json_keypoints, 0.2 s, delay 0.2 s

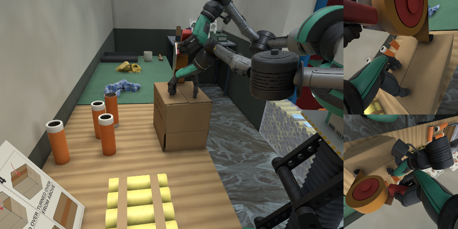R 493 -305 409, 78 -27 -56, -20 75 -64, 16, tips 19 32 124, 20 62 125, 4 62 126, -12 58 122, -28 60 109. L 476 -258 240, 0 0 -100, -94 34 0, 74, tips 14 -3 125, 21 -92 125, 4 -91 125, -13 -94 122, -28 -95 107. Base. Camera 477 616 599, 5 -88 -47, -100 -7 4
{"right": {"points": [399.2, -272.3, 476.3, 496.8, -318.0, 420.7, 489.8, -291.5, 398.0], "thumb": [19.2, 31.7, 123.6], "index": [19.8, 62.1, 124.9], "middle": [3.6, 62.4, 125.6], "ring": [-12.1, 58.3, 121.9], "little": [-27.8, 59.6, 109.0]}, "left": {"points": [475.7, -257.6, 360.0, 432.0, -242.1, 239.8, 520.3, -273.8, 240.2], "thumb": [13.9, -2.7, 124.7], "index": [20.5, -92.1, 125.0], "middle": [3.9, -91.0, 124.8], "ring": [-12.6, -93.9, 121.8], "little": [-27.6, -95.0, 106.6]}, "base": [0.0, 0.0, 0.000]}

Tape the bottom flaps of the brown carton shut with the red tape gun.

{"right": {"points": [399.5, -270.1, 474.2, 495.3, -309.2, 412.5, 491.1, -293.6, 399.6], "thumb": [26.0, 71.7, 102.6], "index": [19.4, 42.1, 117.3], "middle": [4.3, 52.6, 121.0], "ring": [-12.4, 55.1, 120.6], "little": [-27.1, 57.9, 108.3]}, "left": {"points": [475.1, -255.0, 358.2, 429.8, -238.9, 238.1, 520.4, -271.5, 238.2], "thumb": [14.8, -1.5, 124.7], "index": [20.5, -92.2, 124.9], "middle": [4.0, -93.3, 125.7], "ring": [-12.7, -93.7, 121.8], "little": [-27.7, -95.0, 106.6]}}
